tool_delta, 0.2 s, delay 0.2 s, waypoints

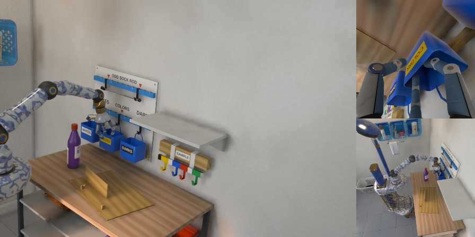R -355 773 1991, 24 97 2, 61 -17 77, 41, tips 0 -30 147, 24 14 146, -24 14 147. Base. Camera 1759, 3 30 95, 99 -11 0

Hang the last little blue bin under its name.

R499500499500500500523t500489500i511506500m489505500 B499500500
